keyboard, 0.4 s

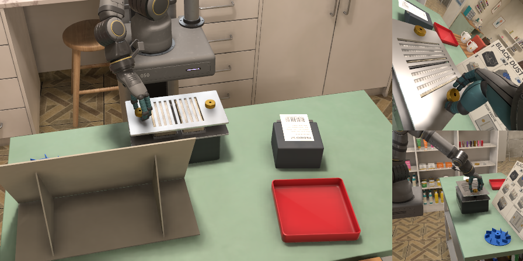R -149 828 1084, -1 100 2, 55 2 -84, 36, tips 13 15 104, 20 63 105, 6 64 106. Base. Camera 1748, 0 64 77, 100 0 0

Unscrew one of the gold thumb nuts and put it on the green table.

> e21
